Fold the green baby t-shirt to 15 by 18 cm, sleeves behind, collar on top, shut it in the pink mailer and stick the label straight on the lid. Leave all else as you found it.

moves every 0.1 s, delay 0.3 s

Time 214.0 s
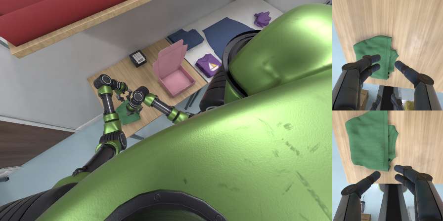C572 R445697311487599505578507562030t500475645i512523647m488523647e540654276 L424697339497599489583509555031t500524645i512477647m488477647e437645254

R509504496506485499500 L497508498501485501500
R509504496506485499500 L497508498501485501500
R509504496506485498500 L498507498500485502500
R510504496505485498500 L498507498500485502500
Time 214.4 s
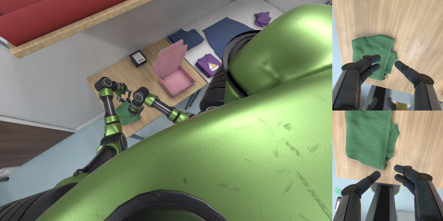C571 R448698310488599509566501575030t500475645i512523647m488523647e541654276 L423699339498599489572509569031t500524645i512477647m488477647e437646251

R510504496505486498500 L498507498500485501500
R510504496505486498500 L498508498501485501500
R509504496505486498500 L497507498501485501500
R509504496505485498500 L498507498501485502500
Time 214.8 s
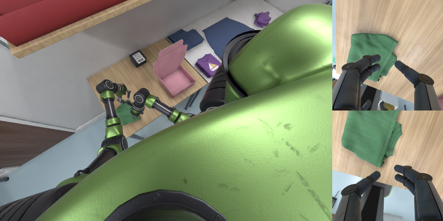C571 R451700309487598514551495586030t500475645i512523647m488523647e542654275 L422702339498599488557511581031t500524645i512477647m488477647e438647249

R509505497506485498500 L497507498500485502500
R509505497506485498500 L498508498500485501500
R510504496506485498500 L498508498500485501500
R510504496505486499500 L498508498501485501500
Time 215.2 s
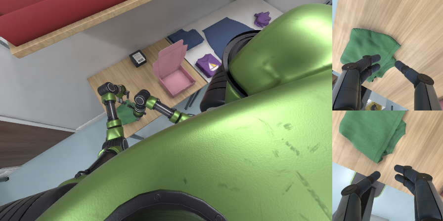C571 R454701309487598517537489592030t500475645i512523647m488523647e544654275 L421705338499599489543510590031t500524645i512477647m488477647e439648246

R510504496505486499500 L498507498501485502500
R509504496505485498500 L497507498501485502500
R509504496506485498500 L497507498500485502500
R509504496506485498500 L497508498500485501500
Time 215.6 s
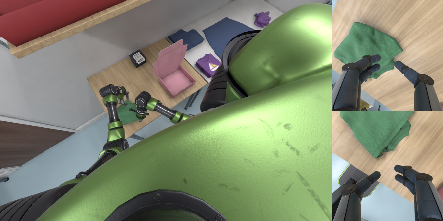C571 R458703308485596522517481597030t500475645i512523647m488523647e546654274 L420708338500599489523511597031t500524645i512477647m488477647e440649244

R509504497505487498500 L498507498500486501500
R508503497504488499500 L498506498501488501500
R507503497504490499500 L499504498501490501500
R505502497503493499500 L499503498500493501500
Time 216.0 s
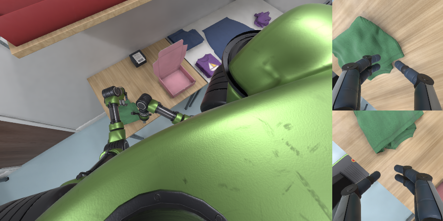C572 R460705306482595526499474596030t500475645i512523647m488523647e547654272 L419711338501599489505511599031t500524645i512477647m488477647e440650243

R504501498502495499500 L500502499500495501500
hold
R501500499
hold
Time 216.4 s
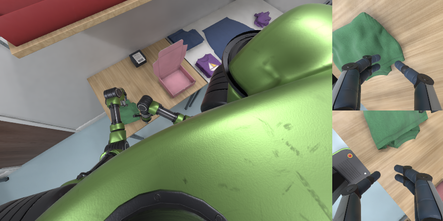C572 R462706306481594528488470595030t500475645i512523647m488523647e549654271 L418713337501599489494511599031t500524645i512477647m488477647e440650242

hold
L500501499
L500503499
L499505498
L499507498
L499510498
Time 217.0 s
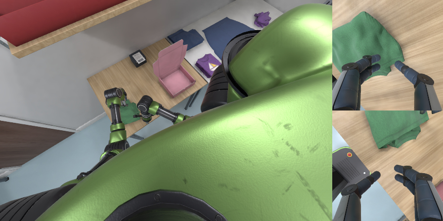C572 R463706306481594528486469594030t500475645i512523647m488523647e550654271 L418713337501599489492511599031t500524645i512477647m488477647e441650242

L499512498
L499512499
L499510499
L500508499
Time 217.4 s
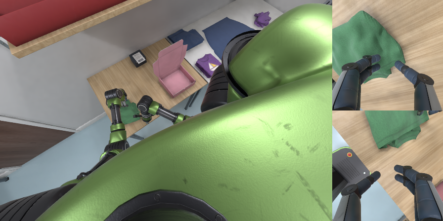C572 R463706306481594528486469594030t500475645i512523647m488523647e550654271 L418716337501599489492511599031t500524645i512477647m488477647e440650242

L500506498
hold
hold
hold
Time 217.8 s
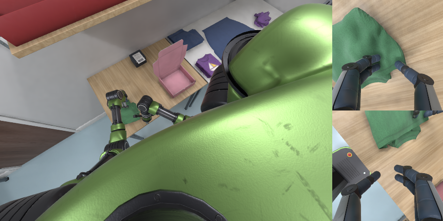C572 R463706306481594528486469594030t500475645i512523647m488523647e550654271 L417720337501599489492511599031t500524645i512477647m488477647e440650243

Lt500496500i500504500m500504500
L500500498t500495500i500505500m500505500
L501500497t500495500i500505500m500505500
L501500497t500495500i500505500m500505500
L501500497t500495500i500505500m500505500
